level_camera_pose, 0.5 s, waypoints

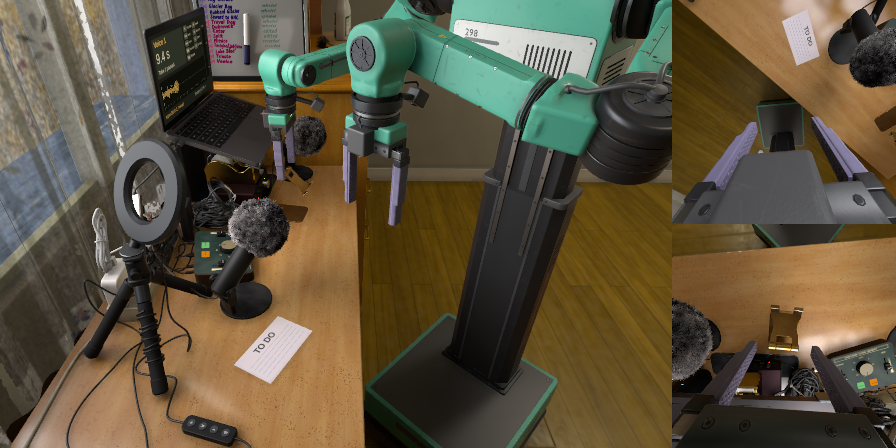R -120 472 941, 0 100 0, -18 0 -98, 80. L 54 356 575, 0 100 0, -70 0 71, 80. Camera 609, 0 56 83, 100 0 0
R470618485500600500482500402080 L514589394500600500430500571080

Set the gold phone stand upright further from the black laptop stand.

R470628485500600500483500402080 L514587394500600500430500571080
